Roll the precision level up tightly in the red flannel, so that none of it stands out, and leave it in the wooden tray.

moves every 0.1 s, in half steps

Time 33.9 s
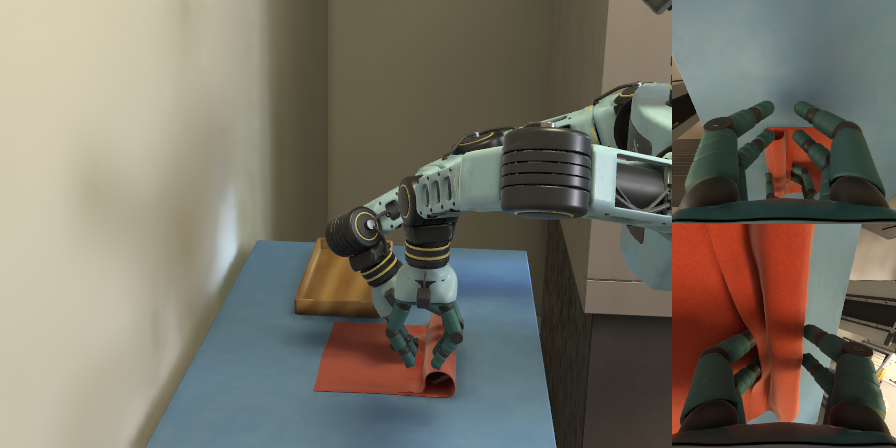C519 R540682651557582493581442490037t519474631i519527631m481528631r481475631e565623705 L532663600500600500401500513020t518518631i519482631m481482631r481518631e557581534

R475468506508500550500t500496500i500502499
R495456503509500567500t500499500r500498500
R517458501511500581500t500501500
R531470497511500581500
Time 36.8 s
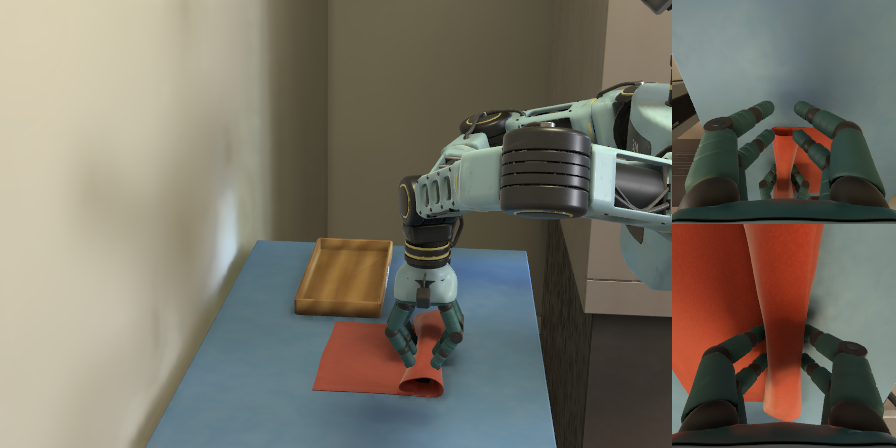C519 R538683651500600500599500487029t519478632i519523632m481523632r481477632e569618721 L532663600500600500401500513020t518518631i519482631m481482631r481518631e557581534

R512496500495500463500i500463481
R518496498491500437500
R524496497488500418500
R526496496487500411500
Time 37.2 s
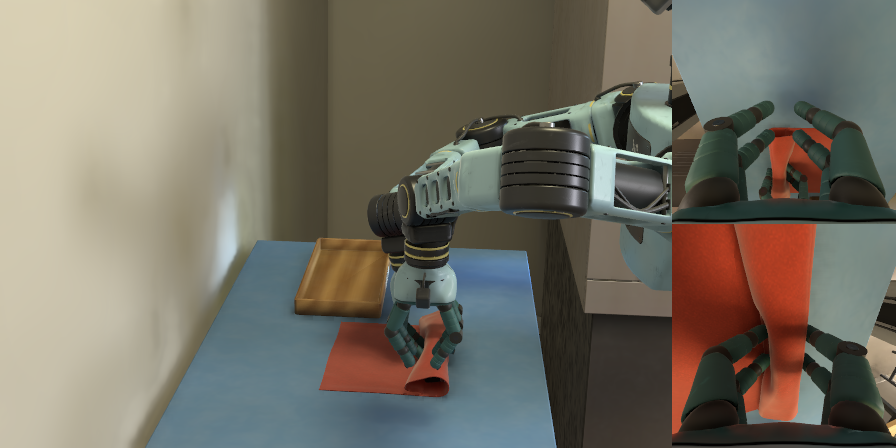C519 R542683651536593496592463488029t519478631i519523632m481523632r481477632e567620716 L532663600500600500401500513020t518518631i519482631m481482631r481518631e557581534

R525498494488500413500
R520498494489500434500
R514496496493500459500
hold
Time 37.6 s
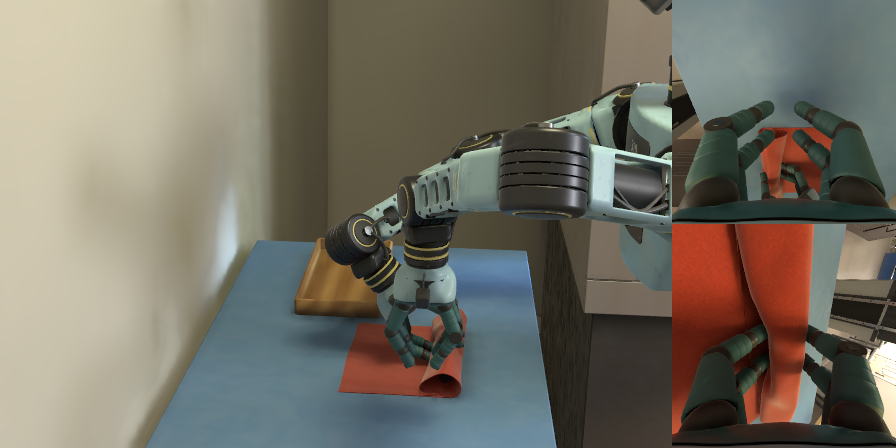C519 R545682650567574491573432491029t519478631i519523632m481523632r481477632e565625705 L532663600500600500401500513020t518518631i519482631m481482631r481518631e557581534

hold
hold
R503498501
hold
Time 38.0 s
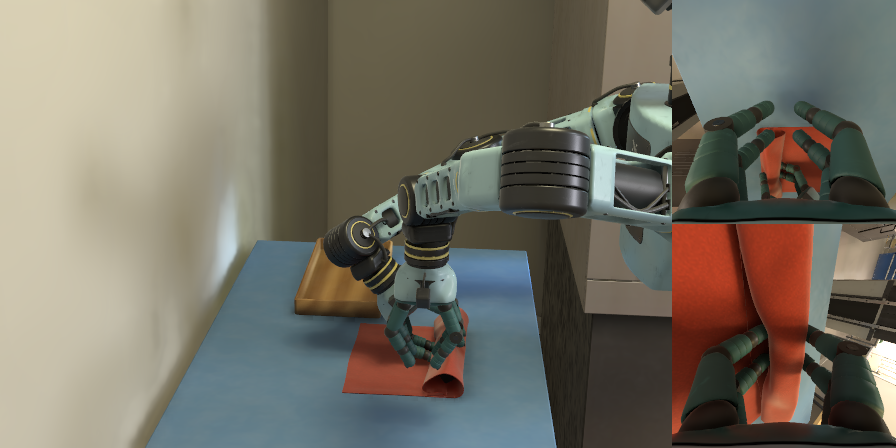C519 R545682650568573491572431491029t519478631i519523632m481523632r481477632e565625704 L532663600500600500401500513020t518518631i519482631m481482631r481518631e558581534

R499498503500500504500t500524491i500465483m500466484r500534484
R494498502501500509500t500513495i500478491m500479492r500521492
R485500502502500515500t500500499i500497498m500497498r500503498
R473500505504500521500t500495500i500505499m500505499r500496499
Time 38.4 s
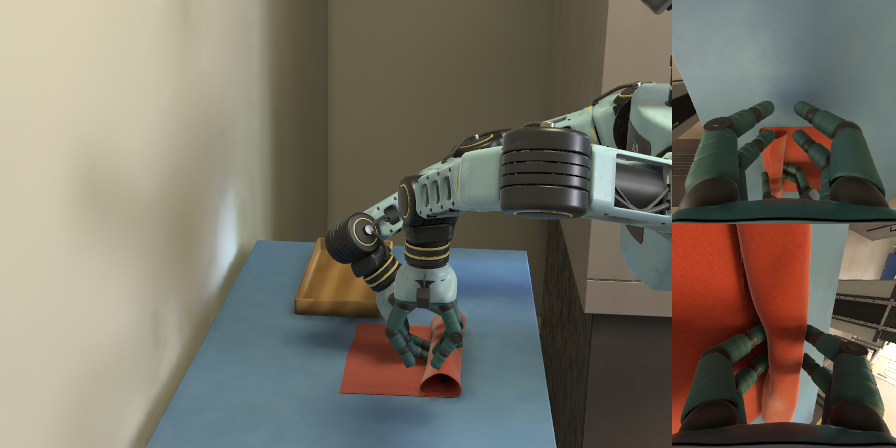C519 R544683651564577492576436490031t519477631i519524632m481524632r481477631e565625705 L532663600500600500401500513020t518518631i519482631m481482631r481518631e558581534

R465496508504500526500t500494500i500505499m500505499r500495499
R462490507505500530500i500505499m500505499r500494500
R468478506506500539500t500496500r500497500
R483462503507500557500i500501500m500501500
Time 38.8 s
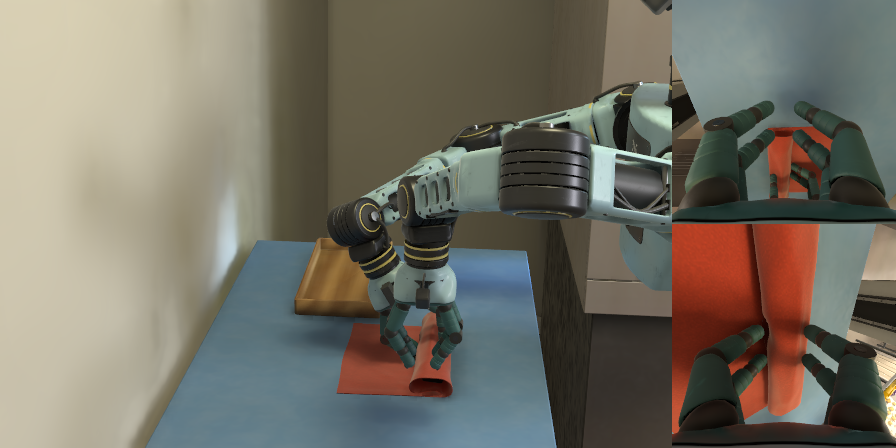C519 R537681652548588494587452489041t519471631i519529631m481529631r481472631e564621707 L532663600500600500401500513020t518518631i519482631m481482631r481518631e557581534

R503454501511500574500t500501500i500499500m500499500
R525462498513500584500t500501500
R533476496508500573500
R526486496503498546500
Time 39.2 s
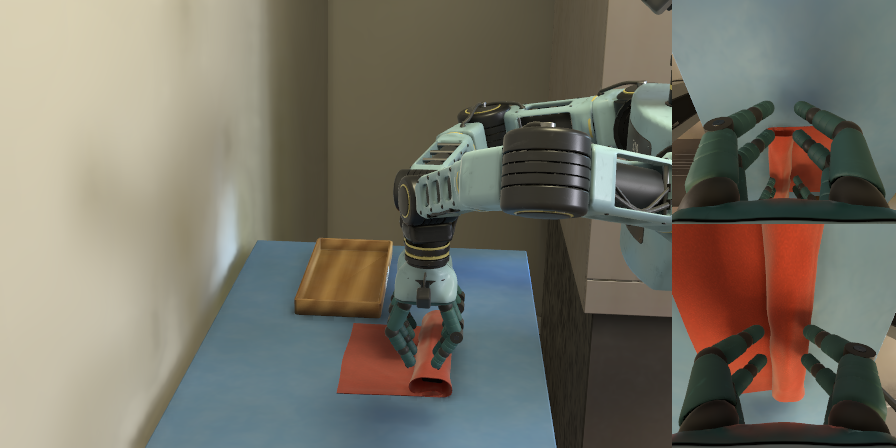C519 R539675652505600500599495487040t519472631i519528631m481528631r481472631e568614720 L532663600500600500401500513020t518518631i519482631m481482631r481518631e558581534

R514494496
hold
R503500501500500500500
hold
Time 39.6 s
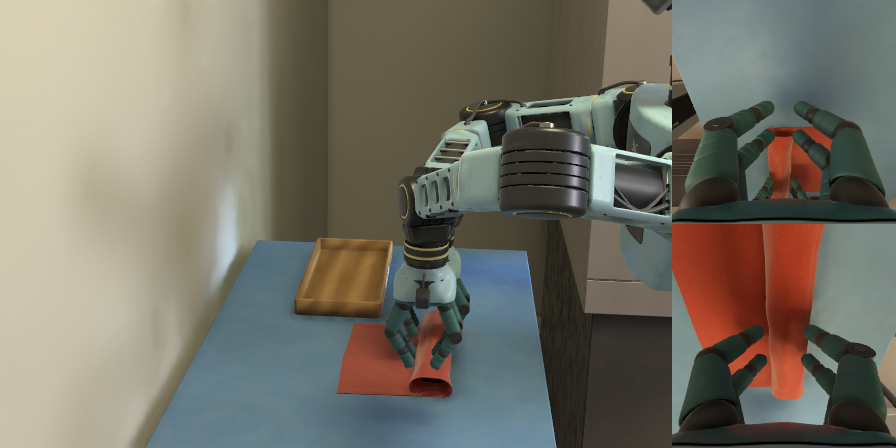C519 R539675651500600500599500487039t519472631i519528631m481528631r481472631e569614722 L532663600500600500401500513020t518518631i519482631m481482631r481518631e557581534

hold
R503516501t500495500i500505500m500505500r500495500
R500532500t500490500i500510500m500510500r500490500
R500544500
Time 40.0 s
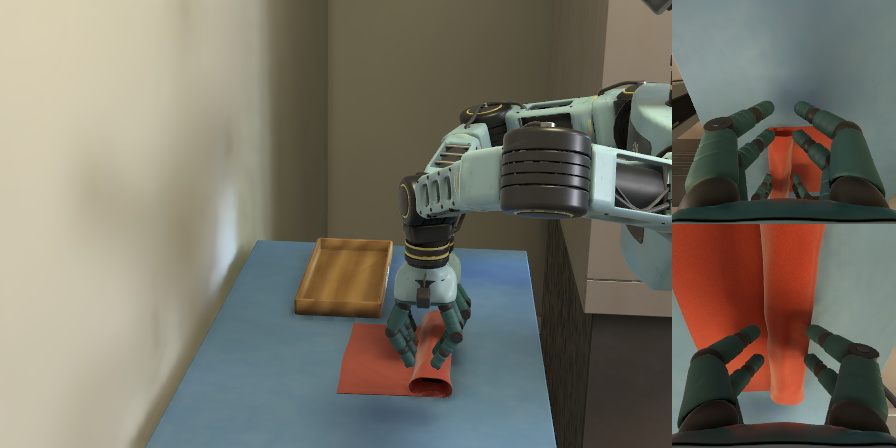C519 R539677651500600500599500487047t519468631i519531631m481531631r481469631e569615721 L532663600500600500401500513020t518518631i519482631m481482631r481518631e557581534

R503544501
R503530501
R503516501
hold
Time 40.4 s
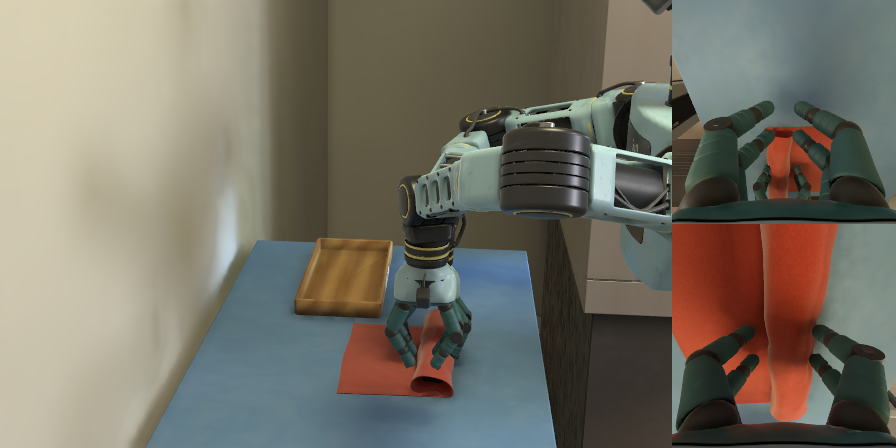C519 R539683651500600500599500487059t519462631i519537631m481537631r481463631e569617721 L532663600500600500401500513020t518518631i519482631m481482631r481518631e557581534

hold
hold
Rt500506500i500494500m500494500r500506500
Rt500512500i500488500m500488500r500512500
Rt500512500i500488500m500488500r500512500
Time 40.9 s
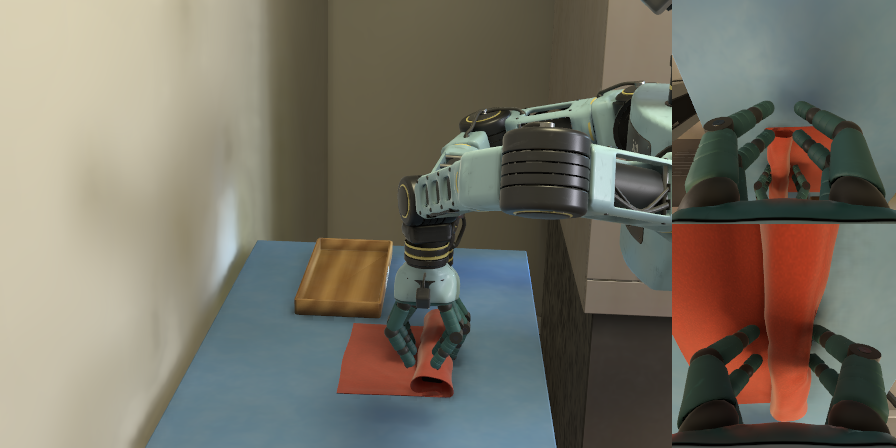C519 R539684651500600500599500487046t519470631i519532631m481531631r481469631e569617721 L532663600500600500401500513020t518518631i519482631m481482631r481518631e557581534

Rt500512500i500488500m500488500r500512500
Rt500512500i500488500m500488500r500512500
Rt500510500i500488500m500488500r500511500
Rt500501500i500498500m500498500r500505500
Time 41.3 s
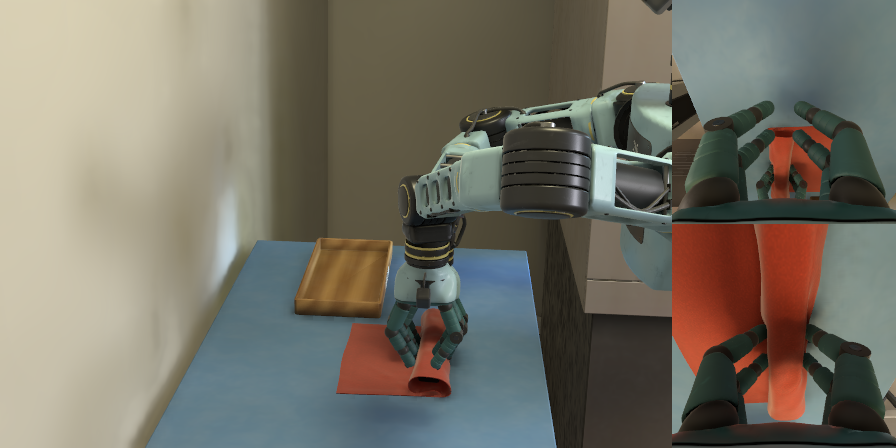C519 R539683651500600500599500487032t519478632i519526632m481526632r481477632e569617721 L532663600500600500401500513020t518518631i519482631m481482631r481518631e557581534

Rt500503499i500496499m500496499r500503499
Rt500512496i500482495m500483495r500515495
Rt500520492i500470488m500471488r500527488
R503500501501500497500t500525489i500462483m500463483r500535483
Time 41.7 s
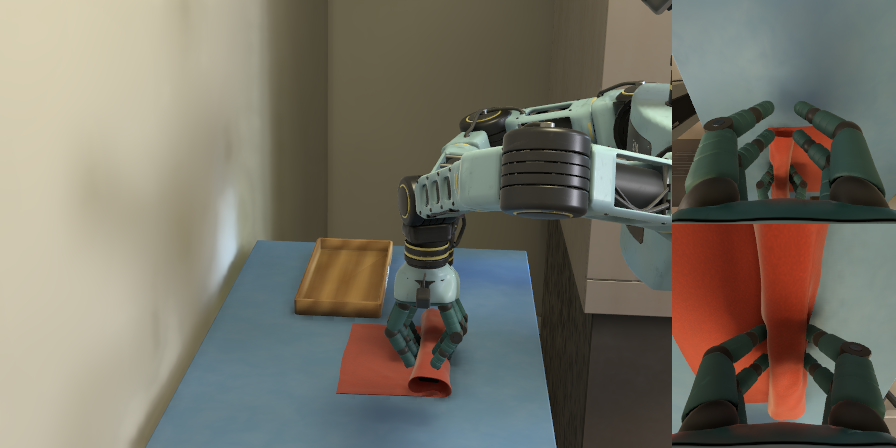C519 R539683651500600500599500487031t519478631i519526632m481525632r481478631e569617721 L532663600500600500401500513020t518518631i519482631m481482631r481518631e557581534

R507498500497500476500i500463483
R513496499493500452500r500534483
R518494498491500425500
R521494496487500411500
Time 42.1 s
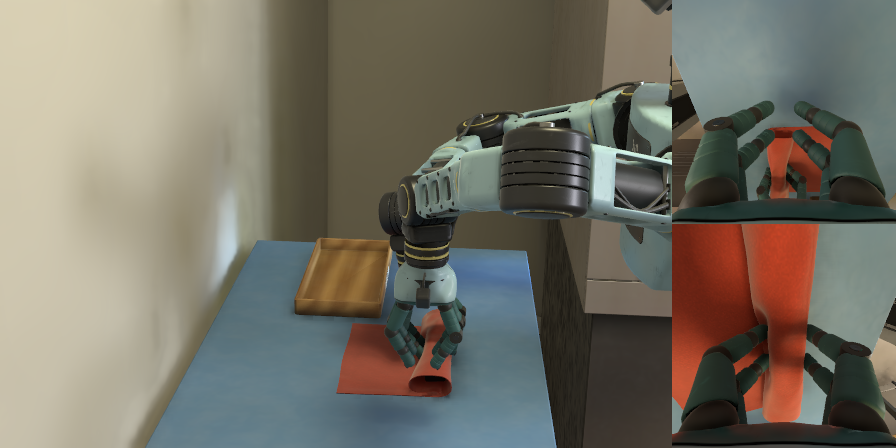C519 R541683651529596497595471488031t519478631i519526632m481525632r481478631e568619717 L532663600500600500401500513020t518518631i519482631m481482631r481518631e557581534

R521496496486500410500
R520498494487500419500
R517498497492500446500
R511498498496500472500
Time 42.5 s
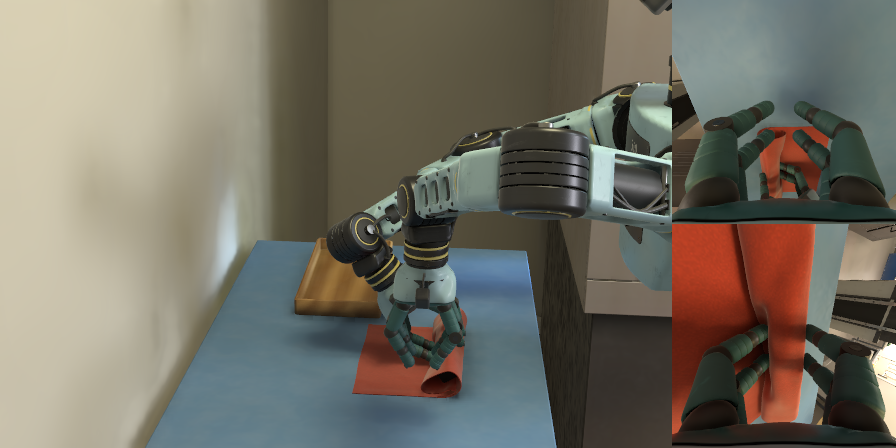C519 R545682650566575491574433491031t519478631i519526632m481525632r481478631e565624706 L532663600500600500401500513020t518518631i519482631m481482631r481518631e557581534

R507498500
hold
hold
hold
R497498502502500506500t499522491i500466485m500467485r500531485
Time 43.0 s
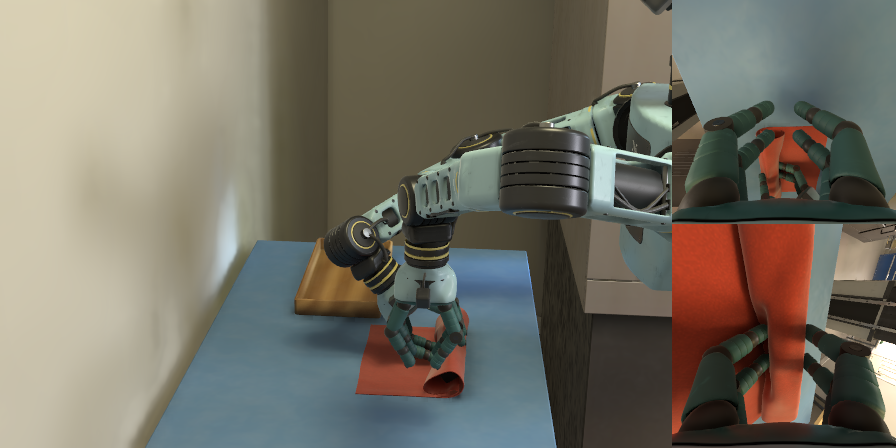C519 R545682650568573491572432491031t519478631i519526632m481525632r481478631e565624704 L532663600500600500401500513020t518518631i519482631m481482631r481518631e558581534

R489498502501500513500t499511496i500480493m500481493r500517493
R477500505503500519500t500498499i500496498m500497498r500500498
R468498506503500524500t500494500i500503499m500503499r500494500
R462492507504500528500t500493500m500504500r500494500
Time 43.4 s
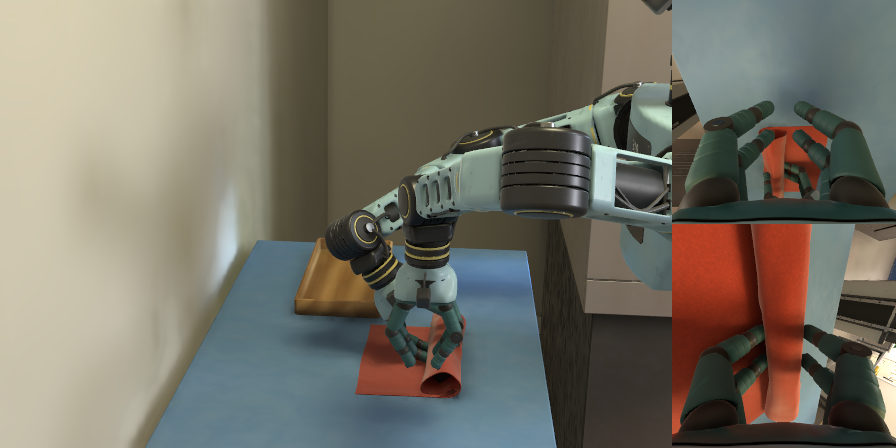C519 R542683651561579492579439490034t519476631i519525631m481525631r481476631e564623705 L532663600500600500401500513020t518518631i519482631m481482631r481518631e557581534

R464484506504500533500i500504500m500504500r500494500
R477468505508500550500t500498500m500503500r500497500
R495456503509500567500m500501500r500499500
R516458499511500581500t500501500i500499500r500501500
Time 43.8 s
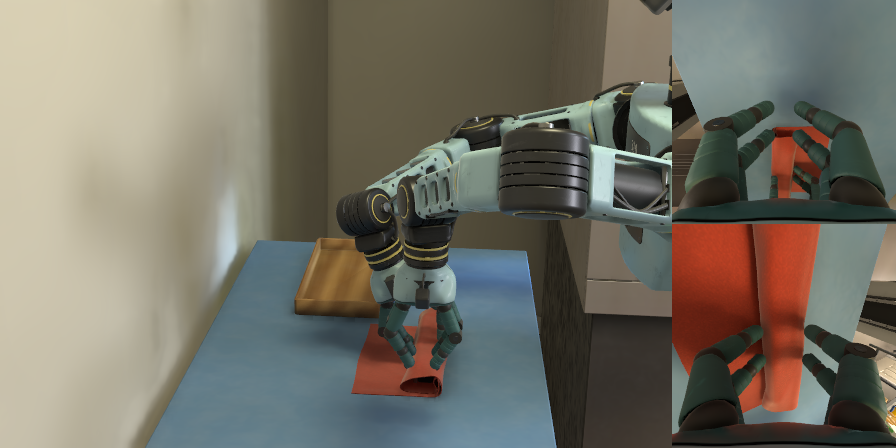C519 R536679652537593496592462488042t519471631i519529631m481529631r481471631e565617712 L532663600500600500401500513020t518518631i519482631m481482631r481518631e557581534

R531470497509500582500i500499500m500499500
R530482495506500558500
hold
hold
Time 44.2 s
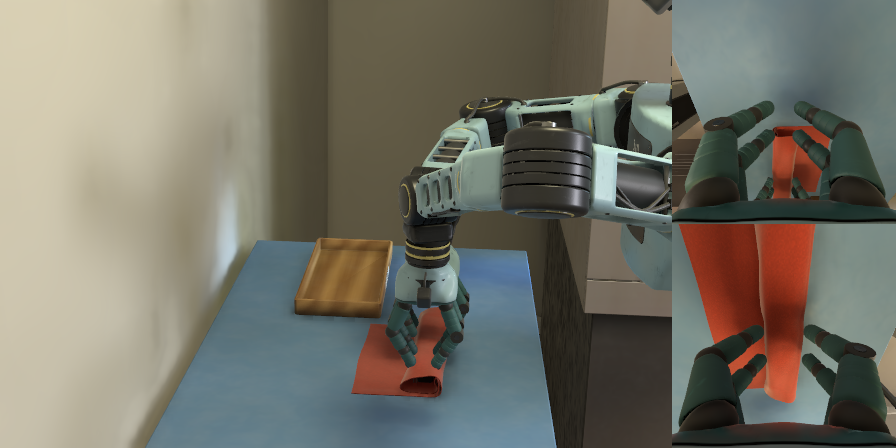C519 R539675651500600500599500487041t519472631i519528631m481529631r481472631e568612721 L532663600500600500401500513020t518518631i519482631m481482631r481518631e557581534

hold
R503500501500500500500
hold
hold
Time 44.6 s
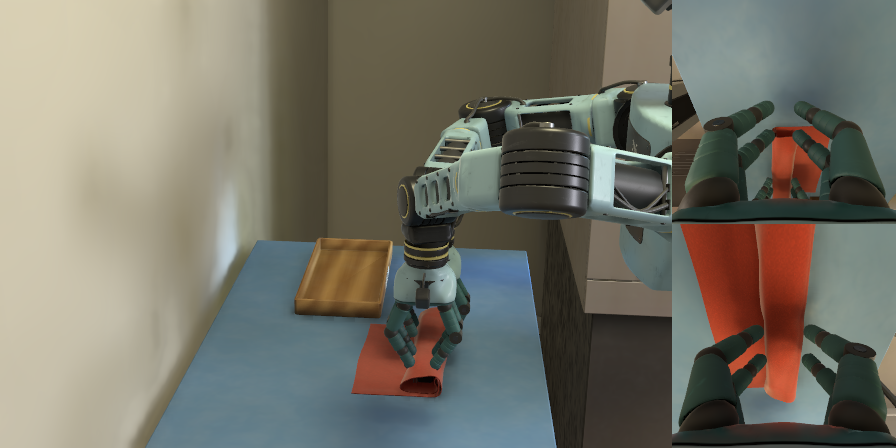C519 R539675651500600500599500487041t519472631i519528631m481529631r481472631e568612722 L532663600500600500401500513020t518518631i519482631m481482631r481518631e557581534

hold
R498516501500504500500t500491500i500509500m500509500r500491500
R496532500500506500500
R496544500500506500500
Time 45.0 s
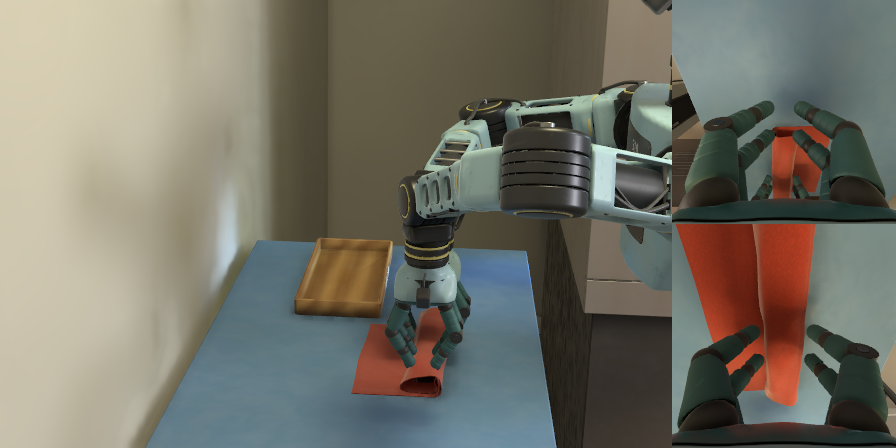C519 R539677651500600500599500485052t519466631i519533631m481534631r481466631e569613721 L532663600500600500401500513020t518518631i519482631m481482631r481518631e557581534

R500544500
R503532501
hold
hold
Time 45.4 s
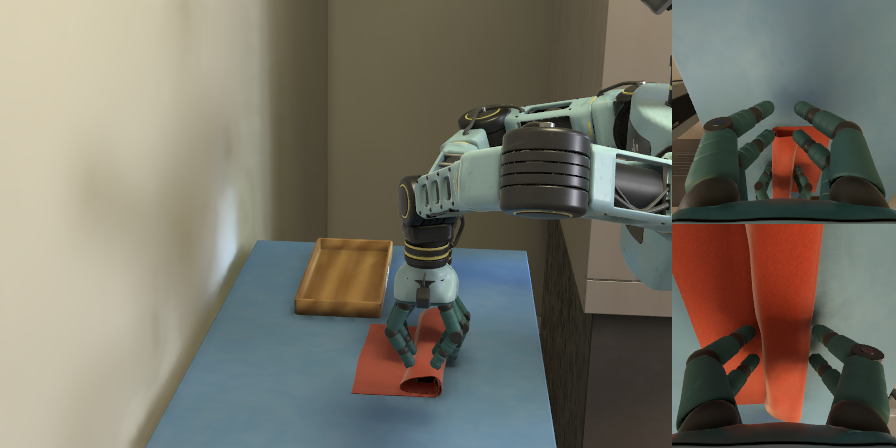C519 R539683651500600500599500484058t519463631i519537631m481537631r481463631e569616720 L532663600500600500401500513020t518518631i519482631m481482631r481518631e557581534

hold
hold
Rt500512500i500488500m500488500r500512500
hold
Rt500512500i500488500m500488500r500512500
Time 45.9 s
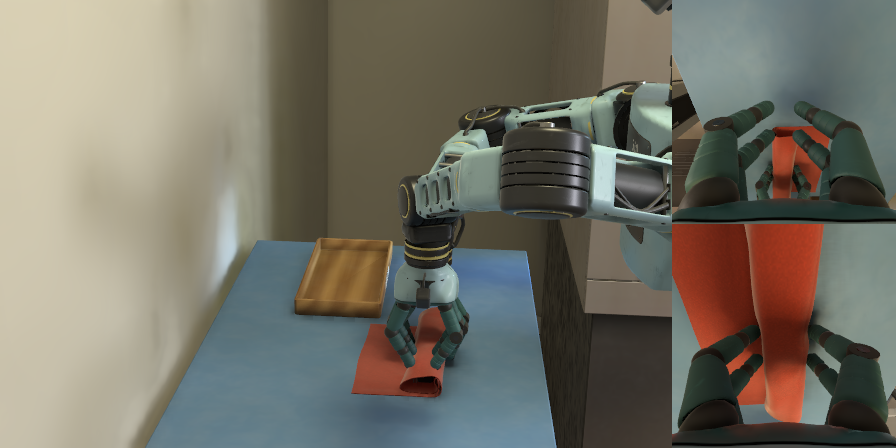C519 R539684651500600500599500484043t519471631i519530631m481530631r481470631e569616721 L532663600500600500401500513020t518518631i519482631m481482631r481518631e557581534

Rt500512500i500488500m500488500r500512500
Rt500511500i500488500m500488500r500512500
Rt500509498i500488497m500488497r500512497
Rt500518493i500474490m500474490r500526490
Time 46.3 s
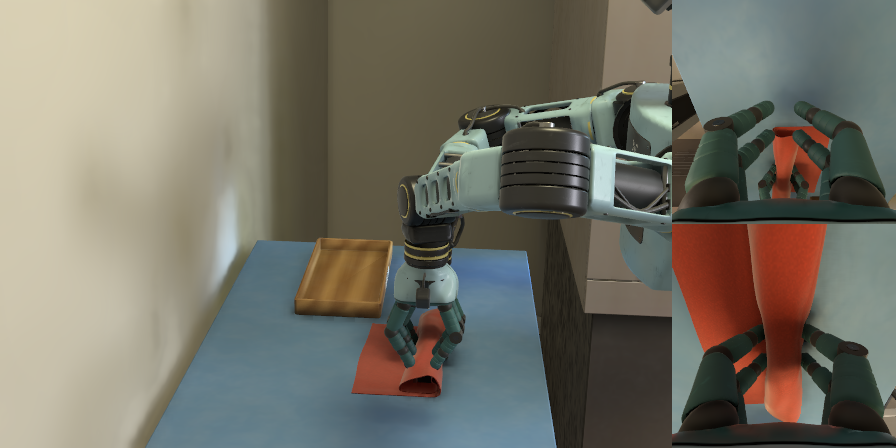C519 R539683651500600500599500484030t519477632i519523632m481524632r481476632e569616721 L532663600500600500401500513020t518518631i519482631m481482631r481518631e557581534

Rt500526488i500464482m500464482r500536482
R506500501497500488500
R512496500494498464500t500525490
R518496498489498438500
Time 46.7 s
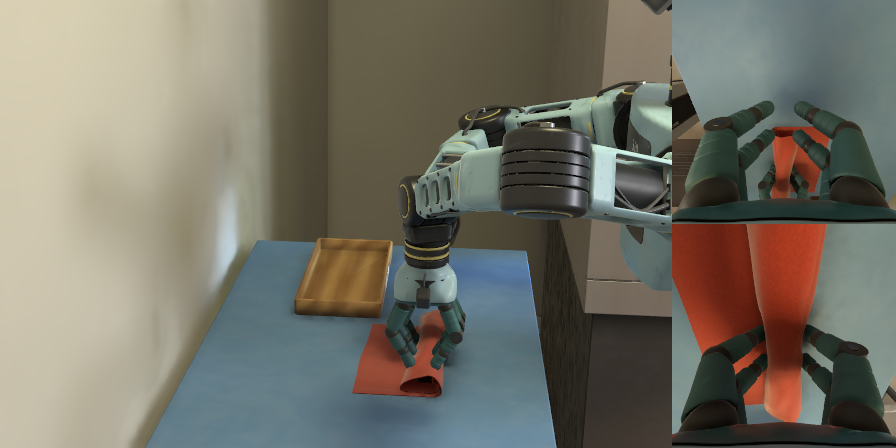C519 R539683651507600499599493484029t519478631i519523632m481524632r481477632e568616720 L532663600500600500401500513020t518518631i519482631m481482631r481518631e557581534

R522496498485496417500
R523496495486496410500
R523500495485496413500
R520500494487498430500
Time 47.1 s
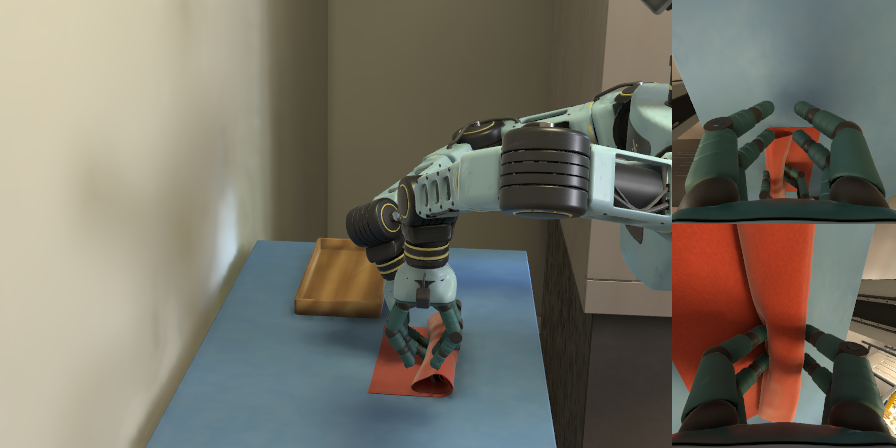C519 R543683651553585493584447488029t519478631i519523632m481524632r481477632e565621710 L532663600500600500401500513020t518518631i519482631m481482631r481518631e557581534

R515498498492498458500
hold
R507496500
hold
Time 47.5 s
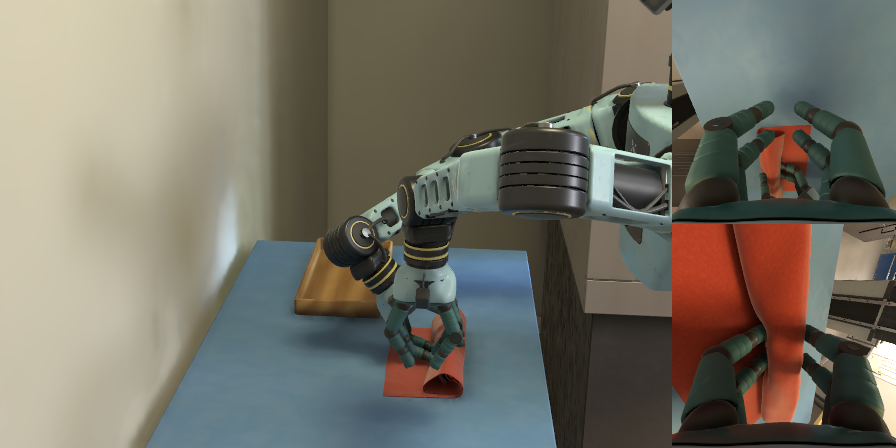C519 R545683651568573491572432491029t519477631i519522632m481524632r481477632e564624704 L532663600500600500401500513020t518518631i519482631m481482631r481518631e558581534

hold
hold
R497498502502500506500t500523491i500468485m500467485r500533485
R489498502501500513500t500513495i500480492m500479492r500521492
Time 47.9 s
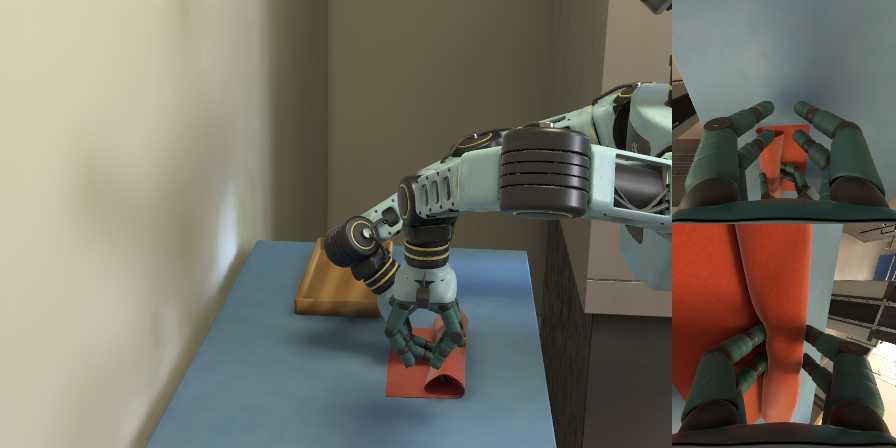C519 R545683650567573491573432491029t519478631i519523632m481523632r481477632e564624704 L532663600500600500401500513020t518518631i519482631m481482631r481518631e558581534

R477498505503500519500t500500499i500498498m500497498r500503498
R468498506504500526500t500495499i500505499m500504499r500496499
R462492507504502528500t500494500i500506499m500505499r500495499
R462484507504502533500i500506500m500505500r500495500
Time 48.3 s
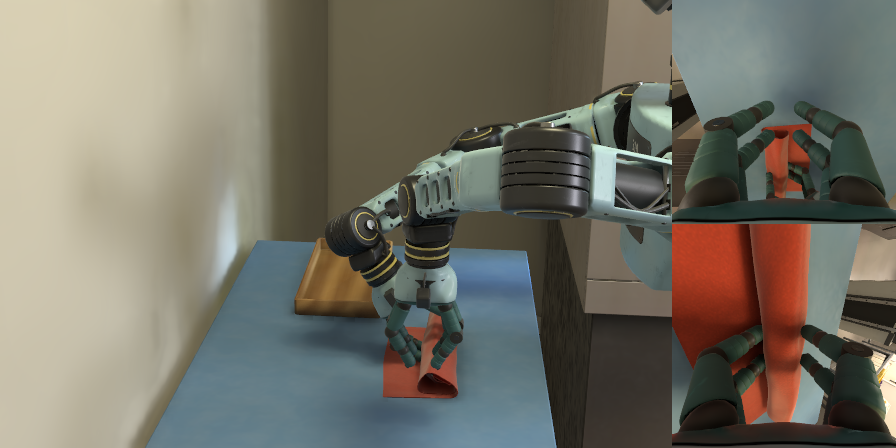C519 R540682651557582493581442490037t519474631i519526631m481527631r481474631e564621706 L532663600500600500401500513020t518518631i519482631m481482631r481518631e557581534

R477468505508500550500
R495456503509500567500t500500501i500501500m500501500
R519458500511500581500t500501500i500499500m500499500r500501500
R533470496511500581500r500501500
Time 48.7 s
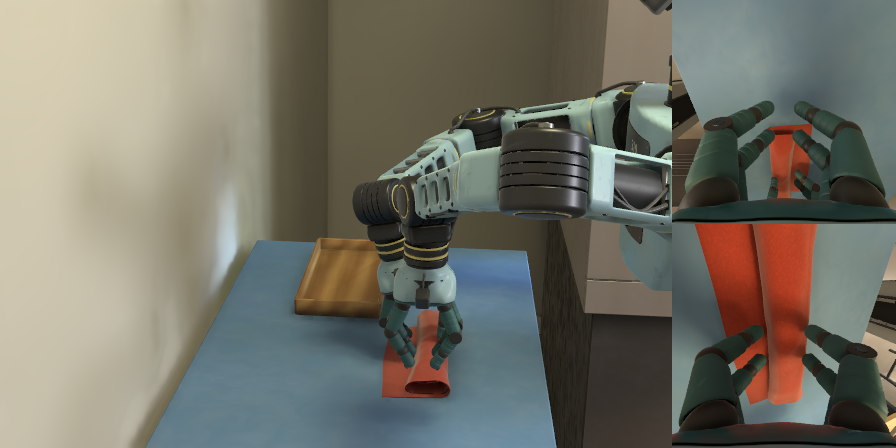C519 R537677652525597498596475487041t519471632i519529631m481529631r481471631e566614716 L532663600500600500401500513020t518518631i519482631m481482631r481518631e558581534

R530482495506500558500
hold
hold
hold
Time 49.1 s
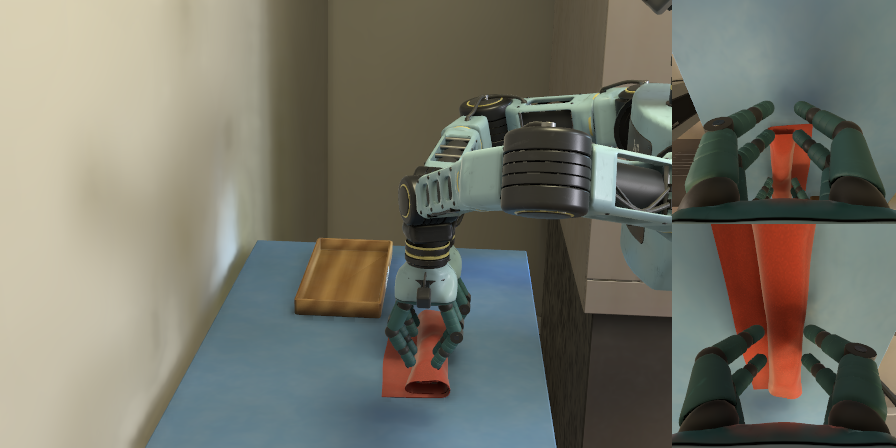C519 R539675651500600500599500487040t519472631i519528631m481528631r481472631e568611722 L532663600500600500401500513020t518518631i519482631m481482631r481518631e557581534

hold
hold
R502516499t500490500i500509500m500510500r500491500
R500532500
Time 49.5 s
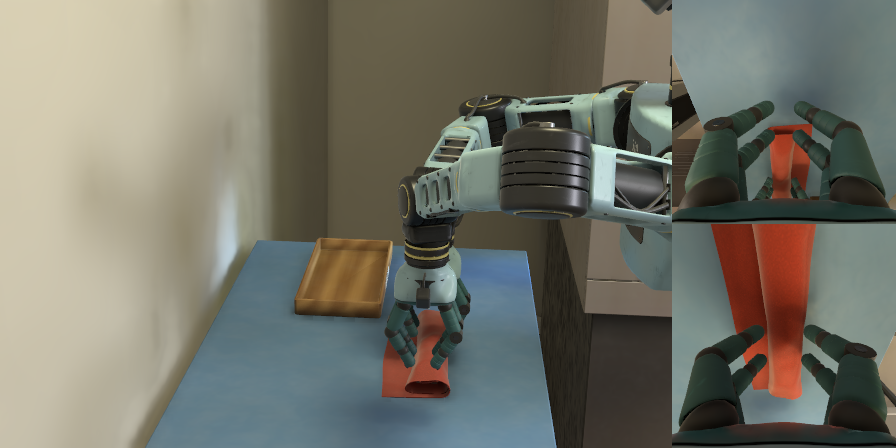C519 R539676651500600500599500487043t519471631i519529631m481529631r481471631e568612722 L532663600500600500401500513020t518518631i519482631m481482631r481518631e557581534

R498544501
R500544500m500504500
R500530500r500498500
R503516501
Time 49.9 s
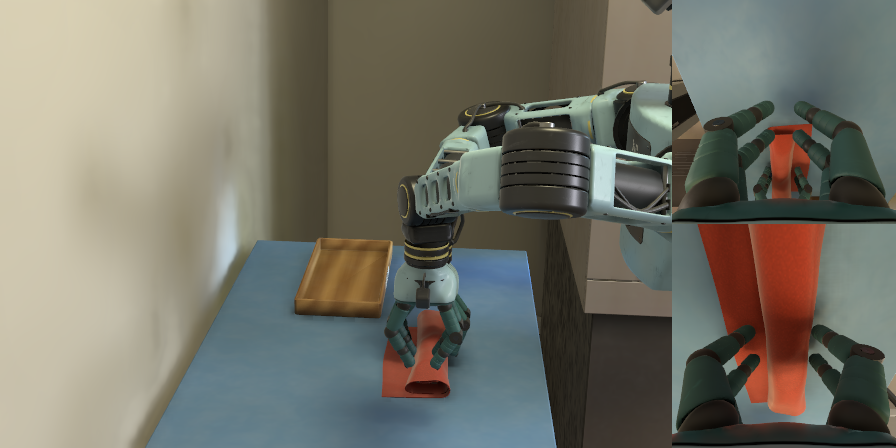C519 R539683651501600500599499487058t519463631i519537631m481537631r481463631e568615721 L532663600500600500401500513020t518518631i519482631m481482631r481518631e557581534

hold
hold
hold
Rt500506500i500494500m500494500r500506500
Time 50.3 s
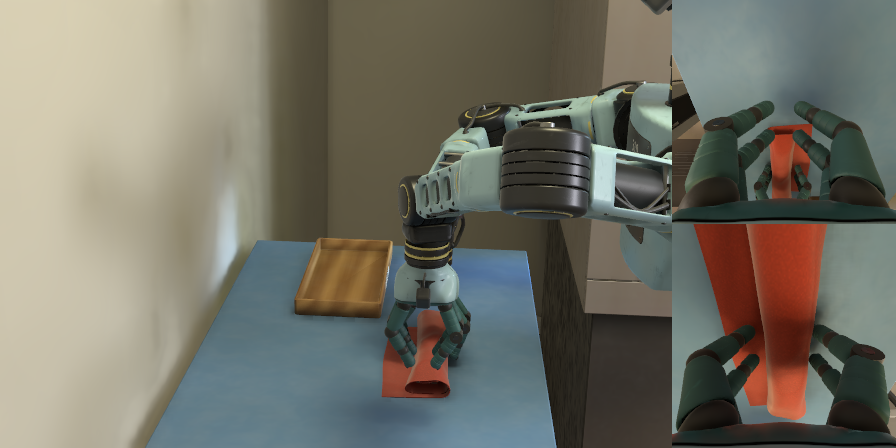C519 R539684651500600500599500487058t519463631i519537631m481537631r481463631e569615721 L532663600500600500401500513020t518518631i519482631m481482631r481518631e557581534

Rt500512500i500488500m500488500r500512500
Rt500512500i500488500m500488500r500512500
Rt500512500i500488500m500488500r500512500
Rt500512500i500488500m500488500r500512500
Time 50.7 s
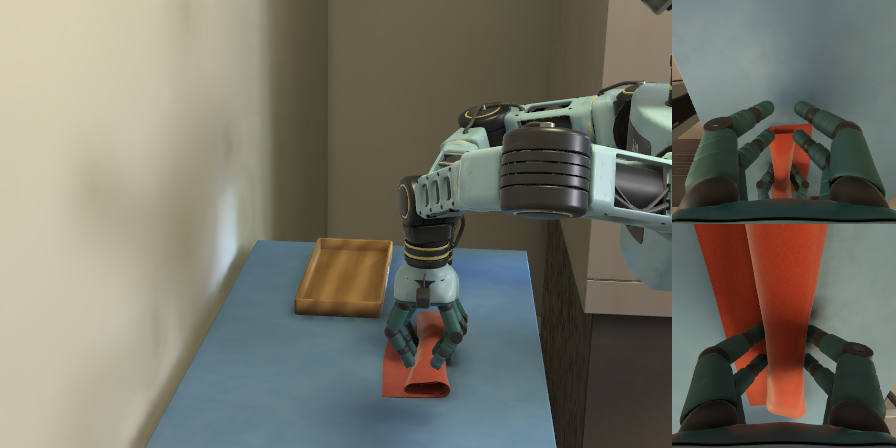C519 R539684651500600500599500487033t519475631i519525631m481525631r481475631e569615721 L532663600500600500401500513020t518518631i519482631m481482631r481518631e557581534

Rt500504500i500497500m500497500r500503500
Rt500511496i500485495m500485495r500515495
Rt500520492i500472488m500471488r500528488
R504500500501500497500t500525489i500464483m500464483r500535483
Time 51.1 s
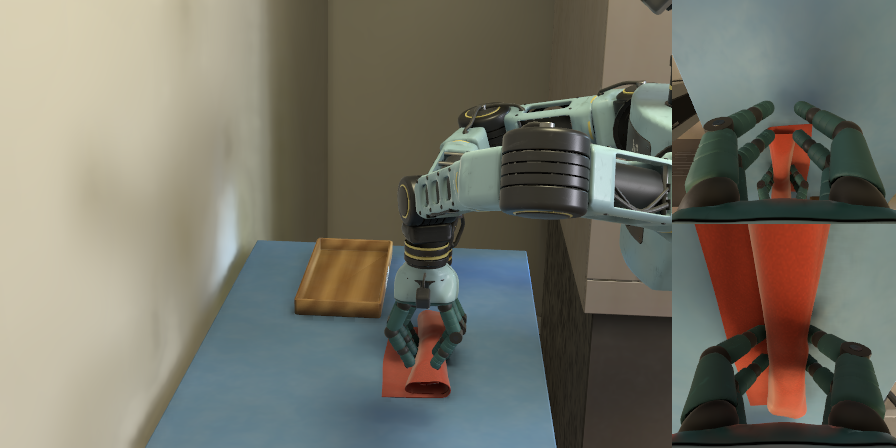C519 R539683651500600500599500487031t519477631i519525631m481525632r481477631e569615721 L532663600500600500401500513020t518518631i519482631m481482631r481518631e557581534

R507498500497500476500
R513496499493500452500t500524491
R518494498489500426500i500465484
R521492496487500411500
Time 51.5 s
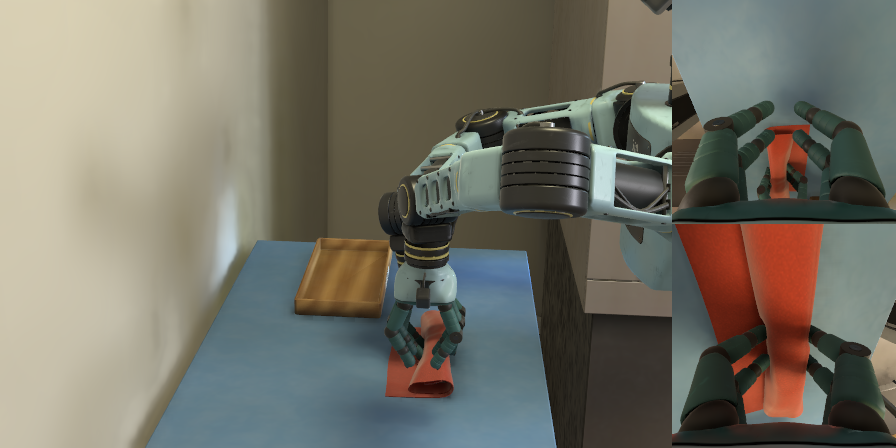C519 R541683651529596497595471487031t519477631i519525632m481526632r481477631e567617717 L532663600500600500401500513020t518518631i519482631m481482631r481518631e557581534

R524496497486500410500
R521498496487500419500
R515500498491500444500
hold
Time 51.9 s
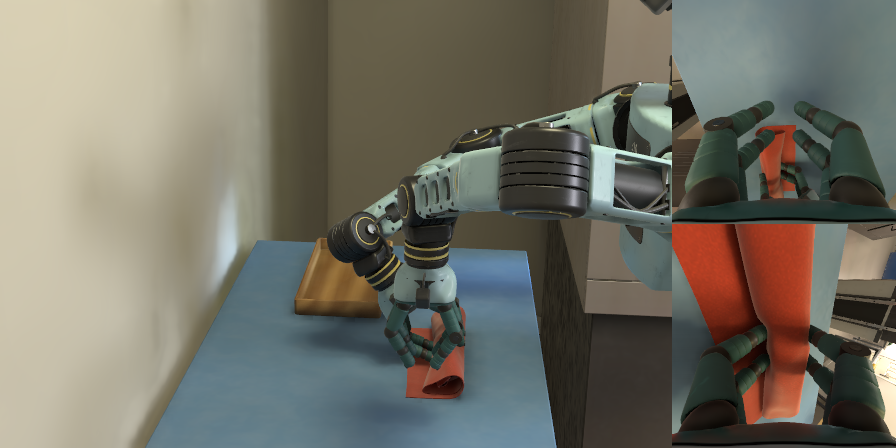C519 R545682651566575491574433490031t519478631i519525632m481525632r481477631e564623706 L532663600500600500401500513020t518518631i519482631m481482631r481518631e557581534

hold
hold
hold
R503498501
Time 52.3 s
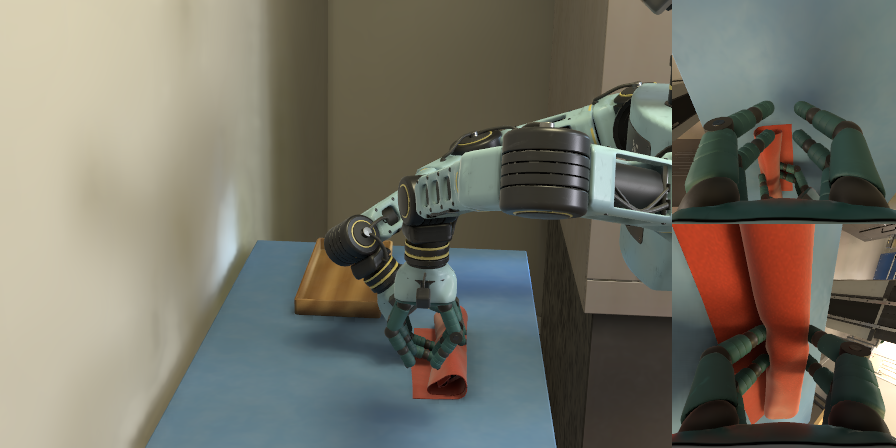C519 R545682650568573491573432490031t519478631i519525632m481526632r481477631e564623704 L532663600500600500401500513020t518518631i519482631m481482631r481518631e558581534

Rt500523491i500465484m500464484
R496500500502500506500t500516494i500473489m500472489r500525490
R489502502501500513500t500503499i500490497m500490497r500508498
R477502505503500519500t500493500i500503499m500503499r500495500
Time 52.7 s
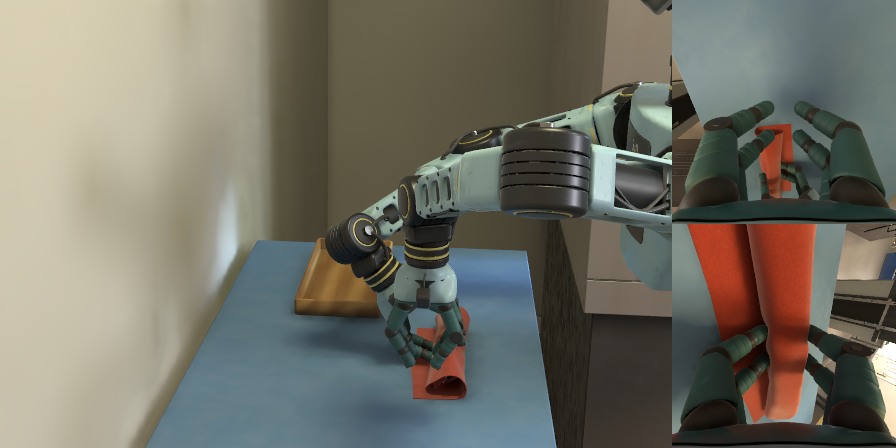C519 R544682650565576492575435490032t519478631i519526632m481526632r481477631e564623705 L532663600500600500401500513020t518518631i519482631m481482631r481518631e557581534

R467500507503500524500t500492500i500504499m500504499r500493500
R460494508504500528500t500491500i500505499m500504499r500492500
R462484507504500533500t500496501i500503500m500503500r500495500
R477468505508500550500m500501500
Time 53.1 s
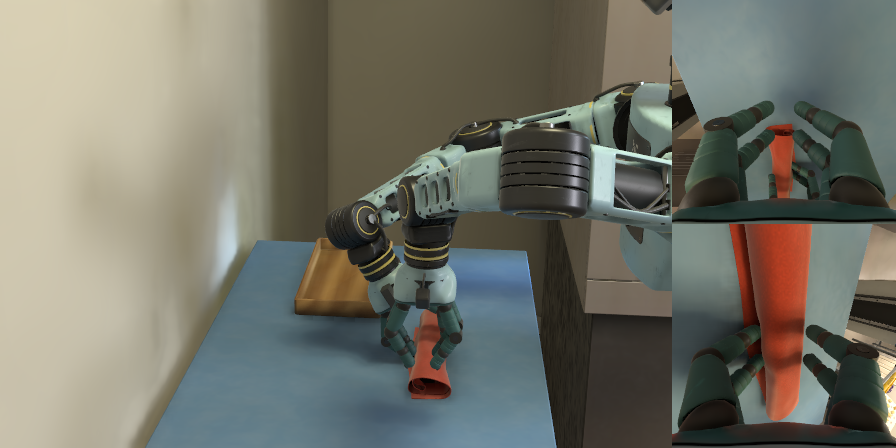C519 R538682651554584493583446489045t519469631i519530631m481530631r481470631e564620706 L532663600500600500401500513020t518518631i519482631m481482631r481518631e557581534

R495454503510500569500i500500501
R517458501512500582500t500501500i500499500m500499500
R531470497509500582500
R530484495506498558500r500501500
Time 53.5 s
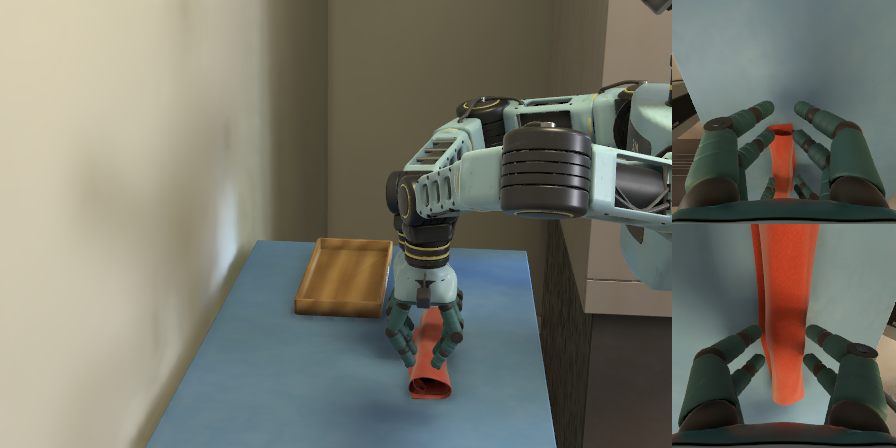C519 R538676652508600500599493487044t519470631i519530631m481530631r481470631e567612719 L532663600500600500401500513020t518518631i519482631m481482631r481518631e558581534

hold
R508496497
hold
hold
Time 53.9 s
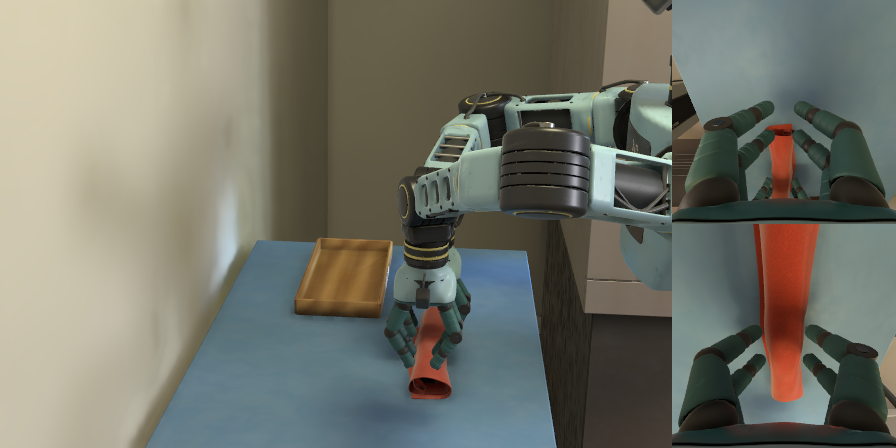C519 R539675651500600500599500487044t519470631i519530631m481530631r481470631e568610721 L532663600500600500401500513020t518518631i519482631m481482631r481518631e557581534

hold
R501516502t500492500i500508500m500508500r500492500
R498534501
R498546501
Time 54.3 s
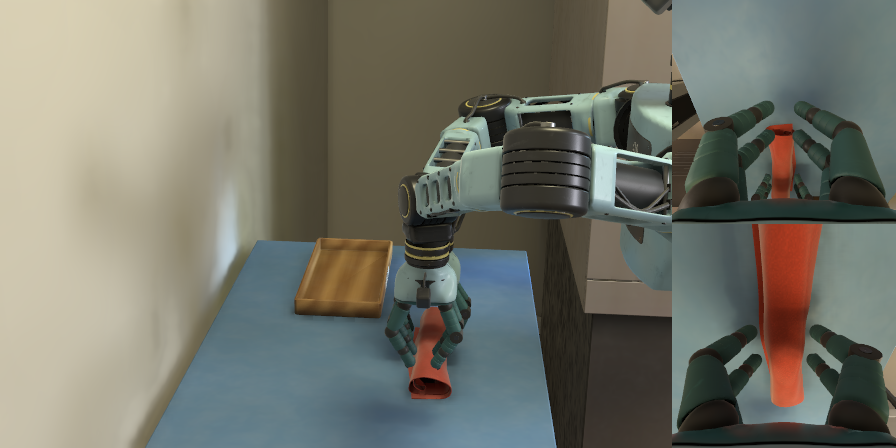C519 R539678651500600500599500487056t519463631i519536631m481536631r481465631e568611721 L532663600500600500401500513020t518518631i519482631m481482631r481518631e557581534

R500544500i500503500m500503500
R503530501
hold
R503504501
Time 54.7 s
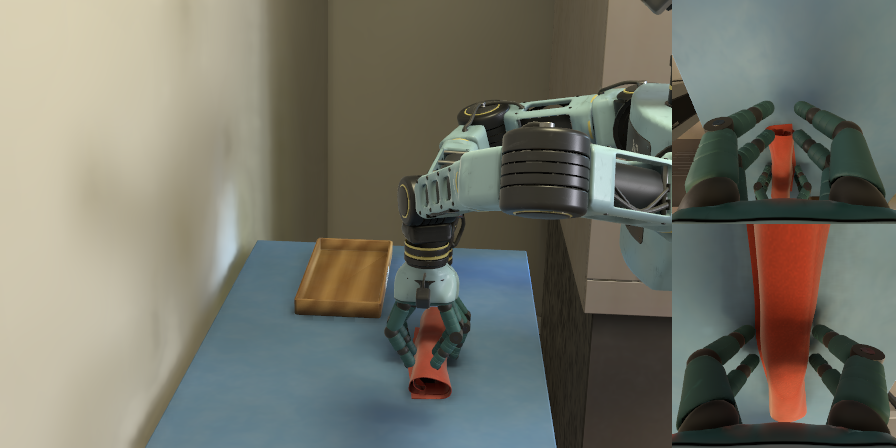C519 R539683651500600500599500487059t519462631i519537631m481537631r481463631e568614720 L532663600500600500401500513020t518518631i519482631m481482631r481518631e557581534

hold
hold
Rt500512500i500488500m500488500r500512500
hold
Rt500512500i500488500m500488500r500512500
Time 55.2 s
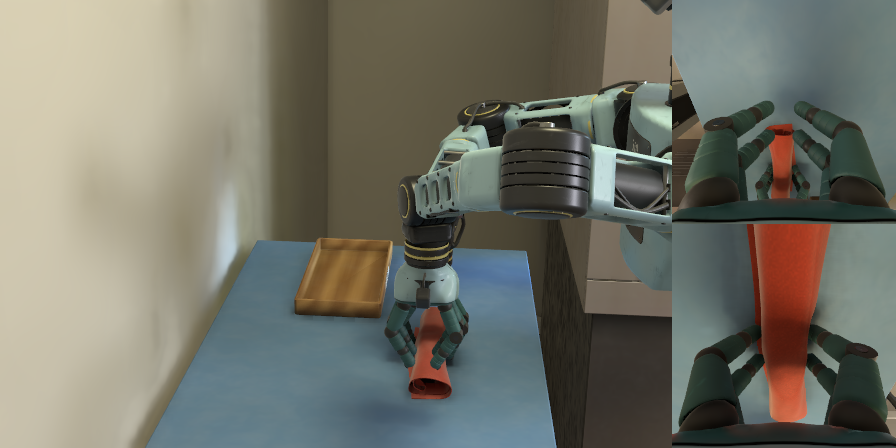C519 R539683651500600500599500487040t519472632i519528631m481528631r481471631e568614720 L532663600500600500401500513020t518518631i519482631m481482631r481518631e557581534

Rt500513500i500488500m500488500r500512500
Rt500512500i500488500m500488500r500512500
Rt500509498i500487497m500487497r500512497
Rt500518493i500472490m500472490r500526490
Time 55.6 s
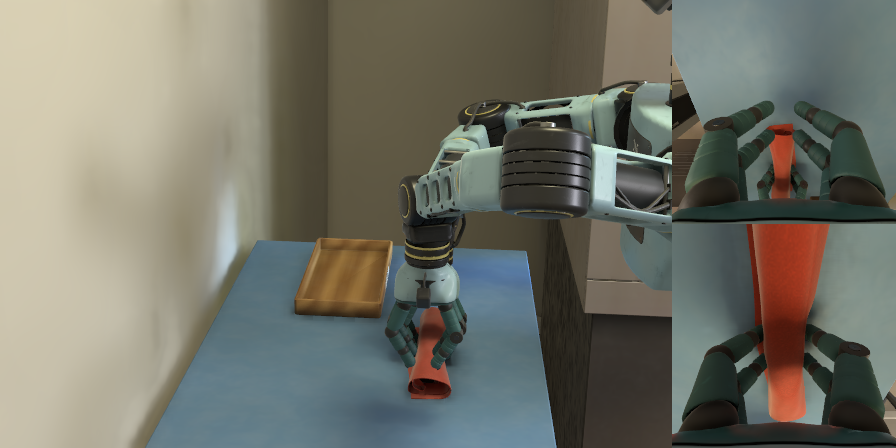C519 R539683651500600500599500488031t519478632i519526632m481525632r481477632e568614720 L532663600500600500401500513020t518518631i519482631m481482631r481518631e557581534

Rt500526488i500462481m500462481r500536482
R504500500497500488500t500525489i500462482
R509498499494500464500r500535483
R515496498491500437500
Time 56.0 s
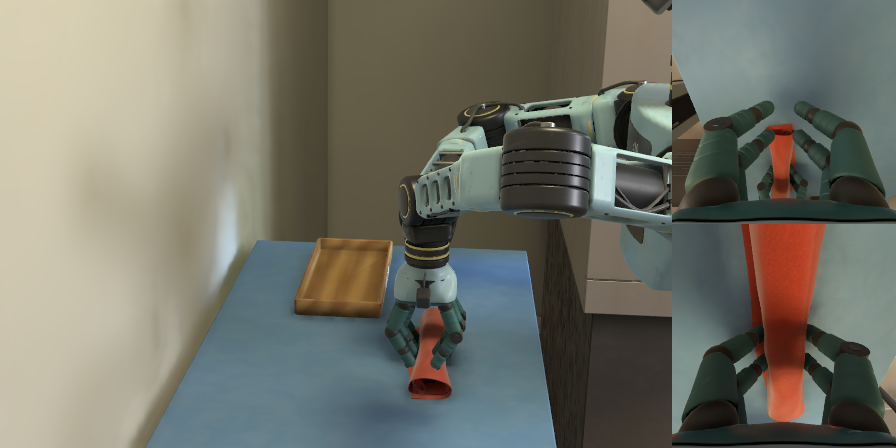C519 R540683651512599499598488487030t519479632i519525632m481525632r481478632e568615720 L532663600500600500401500513020t518518631i519482631m481482631r481518631e557581534

R521496496488500418500
R523496495488500410500
R523498495488500413500
R520498494490500431500
